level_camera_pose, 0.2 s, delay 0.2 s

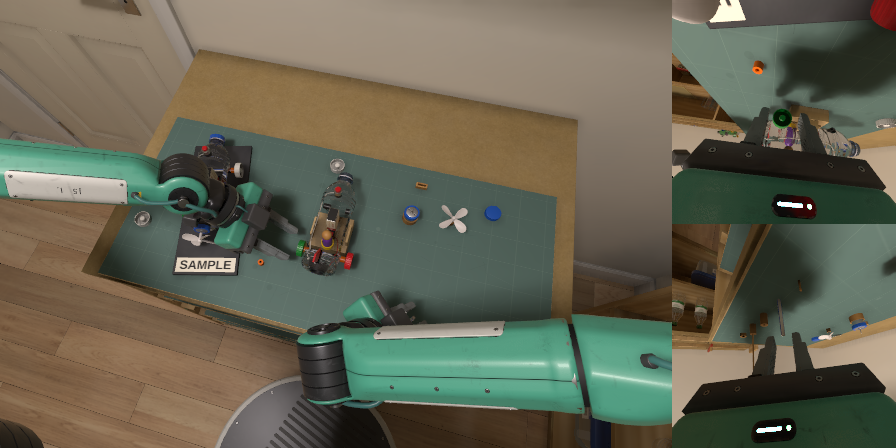R 108 617 87, 62 71 35, -50 1 87, 24. L -109 644 227, 62 77 -17, 27 0 96, 42. Base. Camera 700, -2 93 38, 100 3 0
R527654272562571535450501587024 L473661307562577483527500596042 B500500500

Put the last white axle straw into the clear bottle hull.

R528656272561571535450501587024
